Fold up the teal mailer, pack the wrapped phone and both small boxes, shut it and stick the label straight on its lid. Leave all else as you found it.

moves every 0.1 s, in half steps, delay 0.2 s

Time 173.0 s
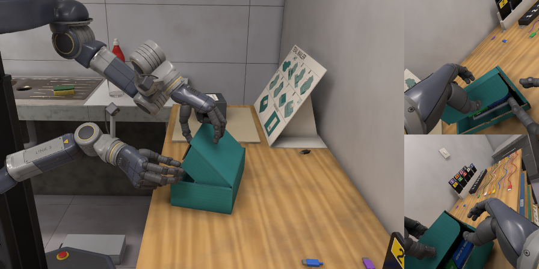C524 R484607444596525514515500401035t515522625i524572626m506572626r490541563l478540556e360626449 L501596463515599496404515524052t515486624i523419626m506420625r490459563l479460557e460594536

R484488463497474511500l500500502
R492486463496472510500r500499501 L497510503499498493500
R497486467494472511500r500499501l501500501 L491518505498498483500
R498486469493470513500l501499501 L484528507495500474500t500493499i500504499m500504499
R501486472493468513500 L479532507492500469500m500505499
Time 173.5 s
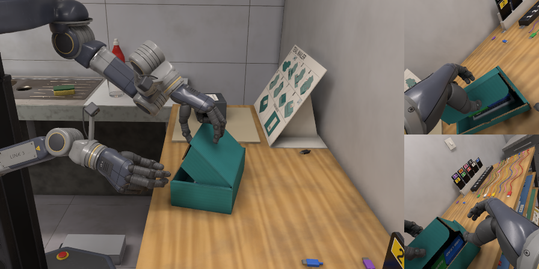C524 R477605436589532532533500406035t515522625i523572626m506573626r490541565l478540559e352623455 L500596463517598495404517523052t515486624i523419626m506420625r490459563l479460557e459595537

R503486475490468512500 L477538508491500464500i500504500e461548543
R505488479488468514500 L479542507492500463500t500495500i500504500m500505500
R506490480487468515500 L480538505492500466500
R508490482486470514500 L487530504495500474500
R506490483486470514500 L491520503496500484500
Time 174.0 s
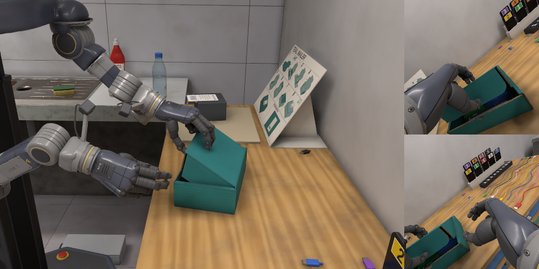C524 R477602429573546552559498419035t515522625i523572626m506573626r490540566l479539560e366626450 L496604465545589489414546521047t516484624i524421625m506422625r490459563l479460557e450607546

R507490485484470515500
R509490483484472515500 Lt500494499i500504500m500506499
R509490483484472515500
R509492486486476514500
R506494492490480510500
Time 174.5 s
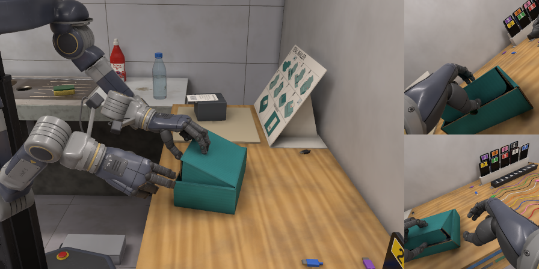C524 R478600424549562561579498439035t515522625i523572626m506573626r490540566l479539560e386625439 L495608465556582486420558519047t515483624i524422625m506422625r490459563l479460557e444611550

R503496494494488506500 L499504501
R499496499497496503500 Lr500500499
R499498501
hold
hold
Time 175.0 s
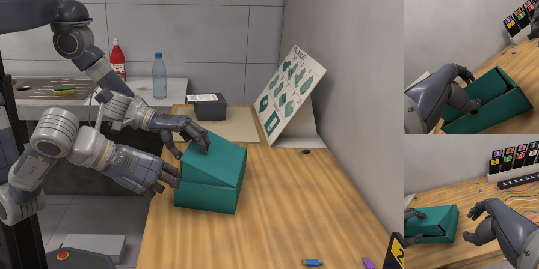C524 R479600421534571562588500452035t515522625i523572626m506573626r490540566l479539560e395621431 L495608465556582486421558519046t515483624i524422626m507422625r490459563l479460557e444612550

hold
L499498501503498509500t500495500i500503500m500504499
L499494501505496517500t500498500i500501500m500501500
L496494501506498527500t500501500i500499500m500499500
L494498503508498531500t500502500i500498500m500498500
L491500503508500534500t500503500i500497500m500498500
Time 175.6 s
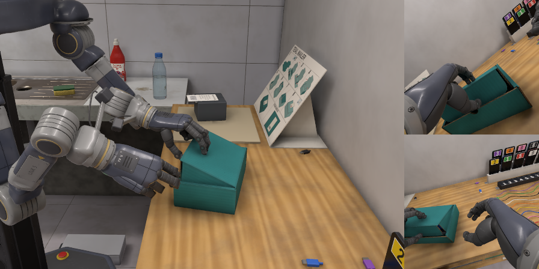C524 R479599421534571562588500452035t515522625i523572626m506573626r490540566l479539560e395621431 L495607465551585488417552519047t515484624i524422626m507422626r490459562l479460557e446610548

L490504504508500534500t500505500i500497500m500497500
L490508504508500534500t500507500i499494500m500495500r500500502l500500501e522476479
L489510503508500534500i499494499m499496499l500500502
L489514503506500530500
L491518503505500523500i500499500r500500502
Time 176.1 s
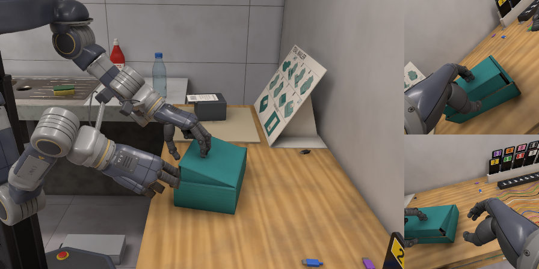C524 R479599421534571562588500452035t515522625i523572626m506573626r490540566l479539560e395621431 L492608466523597495405523521060t515489624i524415626m507414626r490459563l479460557e451605542

L493520504504500513500t500501500i500502500m500503500l500501501
L494520503m500505500r500501501
L494518503m500505500
L497514503m500505500
L499510501m500505501
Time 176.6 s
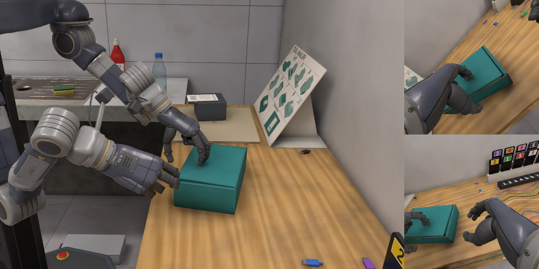C524 R479599421534571562588500452035t515522625i523572626m506573626r490540566l479539560e395621431 L489613466506600499403506522067t515493624i523412625m506410625r491459566l479461559e452603539

Li501501501
L499506501m500504501
Lm500504501
Lm500504501
L499508501500500503500m500504500
R499498501499498499500t500504500i500496500m500495500 L497502503t500496500i500503500m500506500
R504498502494490500500t501507499i500496499m500496499l500500499 L500478508500500500500t500488500i500510500m500513500
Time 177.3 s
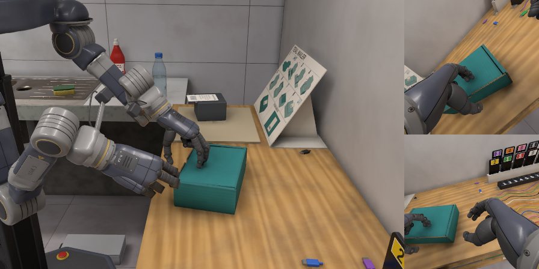C524 R479599421534571562588500452035t515522625i523572626m506573626r490540566l479539560e395621431 L489614466507600499403507522065t515493624i524414626m506413625r490460566l479461559e451604540

R510498502490484498500t500503500i500497500l501500500 L504450521500500497500t500488500
R516496502485478495500t501507499i500496499m500496499r500500499l500500499 L510446554499496490500t500489500i500511500m500511500
R517496503482472495500t500499500i500499500m500499500r500501500l500500501 L512462585500492483500t500496500m500505500e496510556
R517494503482470495500 L515482602499492479500t500498500i500506499m500504500e478526576
R517496503483472497500i500502500 L514496608498492477500t500497500e456540581
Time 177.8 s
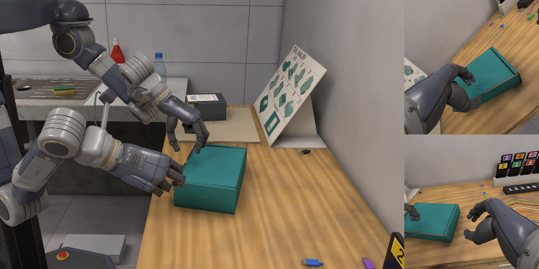C524 R482599421527575560594495465023t515528624i523567625m506567625r490540566l479539559e398620429 L491605474511599499403511520039t515480624i524426626m506427625r490460566l479461559e453603542

R517496503483472497500 L513504606499490476500t500499500i500503500e437546579
R517496503482472495500i500501500l500500499 L514506605501490477500t500493499i499504500m500504499r500500499l500500499e422544572
R516496502482472495500r500499500 L517506605501492477500t500498500i499500500m500501500r499500500l500500501e407544561
R517496503482472495500 L522504604499492476500i500499500m500499500l500500501e394542548
R518498502482472495500 L526502602498490477500r500500501l500500501
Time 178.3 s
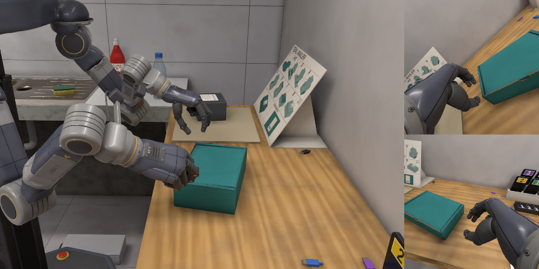C524 R487599421514584552599488493027t515526624i523568625m506567625r490541566l478539560e405614423 L496605503532595500406532512029t515476624i523432625m506432625r490460565l479461559e439613563

R517498503482472495500 L530502601499490479500m500499500
R517498503483472497500 L532504600501490477500
R517498503483472497500 L527504598499492479500
R513496502485478495500 L509504585500494483500
R510496502489482497500 L494502569500494486500
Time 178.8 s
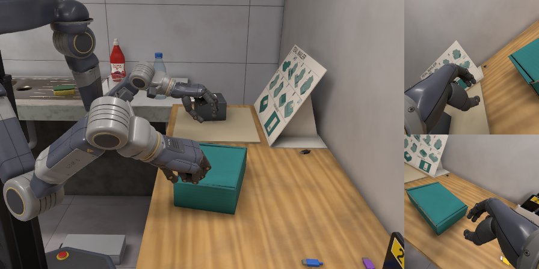C524 R491599422504592540596486523027t515526624i524568625m506567625r490540566l478539559e412608417 L505606530551586502414551504031t515476624i524431625m506430625r490460566l478461560e409624567

R507498502490484498500 L487498562499494487500
R508498500489482497500 L476500564499494487500
R513498502486478497500 L456506572500494489500
R515498505483474497500 L441510581502494487500
R515496505482472495500 L437510585500494486500
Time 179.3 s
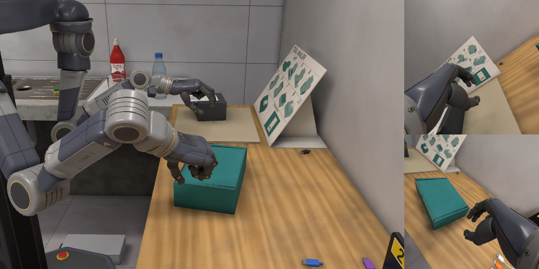C524 R495599421500596529590487542027t515526624i524568625m506567625r490540566l478539559e416603414 L502606549562579504421562499031t515476624i524431625m506430625r490460566l478461560e389625535

R515496505482472495500 L434508588500494486500
R515498505482472495500 L433508589500494486500
R515498505483472497500 L437508590500496486500e510494482
R515498505483472497500 L445512593500494486500e528504495
R514498503485474495500 L458514590500494486500
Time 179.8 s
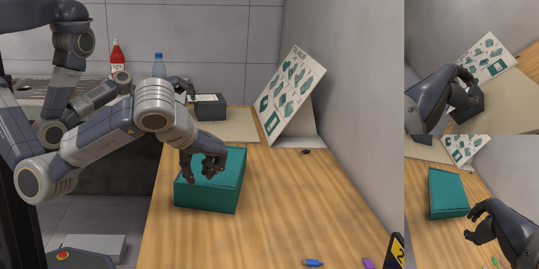C524 R499599421498599512575493566027t515526624i524568625m506567625r490540566l478539559e422595412 L485608572571570507430572495031t515476624i524431625m506430625r490460566l478461560e380618520

R510498504487480495500 L474514572499496487500
R506498503492488497500 L487510551499496490500
R501498501496494498500 L495506524
R499498499
hold
